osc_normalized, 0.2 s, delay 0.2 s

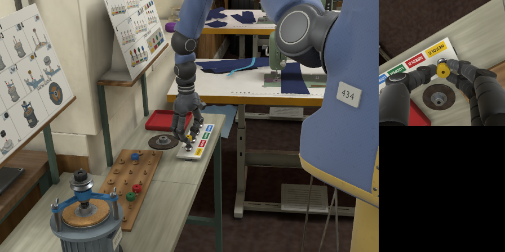R 43 -779 80, 0 0 -100, 99 10 0, 17, tips 0 -20 176, 15 19 178, -15 20 177. Base. Camera 1063 538 936, -55 -71 -44, -78 63 -4

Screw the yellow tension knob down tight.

[0.000, 0.005, -0.001, -0.013, -0.005, -0.592, 0.97, 0.000, 0.000, 0.000, 0.000, 0.000, 0.000, 0.000, 0.000, 0.000, 0.000, 0.000, 0.000]
